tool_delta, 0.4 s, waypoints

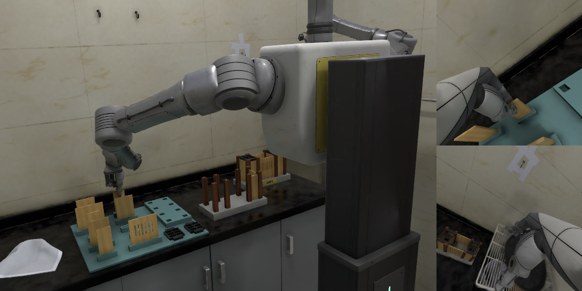R 370 114 1667, 0 100 0, -39 0 92, 104, tips 9 -10 133, 25 112 135, 7 113 135, -11 113 131. L -442 533 1378, 0 100 0, 51 0 -86, 0, tips 17 -41 135, 18 -59 136, 6 -47 80, -11 -43 71. Base. Camera 647, -1 25 97, 100 5 0

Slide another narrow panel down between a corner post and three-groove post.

R500500500 L500499488t503472487i505527486m501500496r500500497 B500500500
